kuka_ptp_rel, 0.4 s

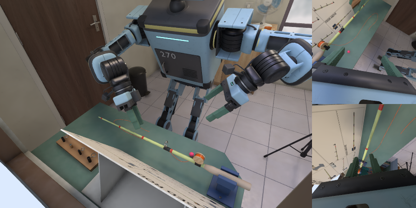R joints 100 11 -67 85 -107 73 128, 563 83 145, 18 52 -83, -83 -37 -41, 32. L joints 98 90 -68 130 -66 56 -35, 402 281 189, 25 -62 -74, -93 -37 -1, 110. Torso joints 397. Base. Camera 875 386 562, -65 -46 -61, -54 84 -5

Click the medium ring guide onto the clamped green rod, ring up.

R: PTP_REL {A1 3.50, A2 6.21, A3 -2.35, A4 7.25, A5 -1.26, A6 5.08, A7 -9.52}
